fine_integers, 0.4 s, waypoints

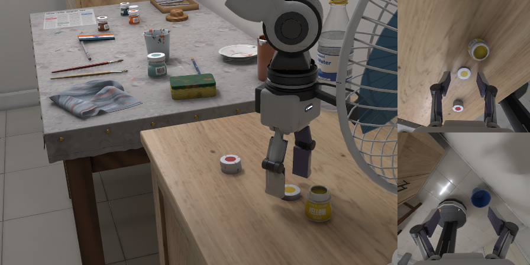R 679 -248 239, 0 0 -100, 0 -100 0, 96. L 668 463 28, -1 0 -100, -20 -98 0, 56. Camera 898 -187 418, -45 79 -42, 88 47 -5
67925,-24759,23930,31406,0,-32,9600,66818,46297,2826,31213,-3172,-97,5641

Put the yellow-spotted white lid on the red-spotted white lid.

67962,-24715,23925,31415,-1,-18,9600,66877,46223,1673,31216,-3169,-57,5643
